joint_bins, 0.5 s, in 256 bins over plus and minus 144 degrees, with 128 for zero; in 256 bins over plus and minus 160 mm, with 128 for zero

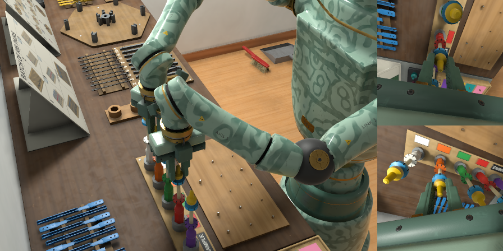R joints 118 2 -127 60 -77 84 170, 590 -44 971, 0 0 -100, -52 85 0, 21. L joints 80 10 -51 67 117 -148 -166, 591 105 972, 0 0 -100, -100 -1 0, 21. Torso joints 292. Base. Camera 829 732 1706, -29 -69 -66, -92 39 0

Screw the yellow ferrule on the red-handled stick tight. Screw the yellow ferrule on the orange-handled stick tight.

127 129 130 128 126 129 94 71 131 130 122 128 129 135 159 83 129 128 128 128
